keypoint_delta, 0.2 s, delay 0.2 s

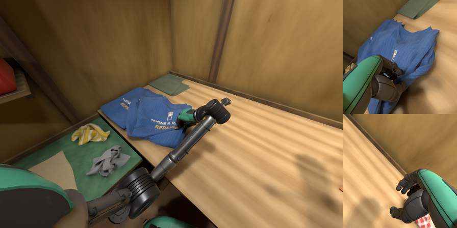R 517 290 167, 9 98 19, 40 -20 89, 38, tips 15 20 124, 21 73 125, 4 73 125, -13 74 122, -28 76 110. L 61 419 374, -8 99 9, 64 12 -76, 2, tips 19 -45 121, 24 -63 127, 3 -61 125, -12 -57 121, -27 -56 109. Base. Head 17 34. Camera 1283, -3 67 74, 100 4 0

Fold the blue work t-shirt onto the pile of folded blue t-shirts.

R500500500t500500500i500500500r500500500l500500500 L534500501507500492512504485t501475487i496524491m501509496r500502499l500501500 B500500500
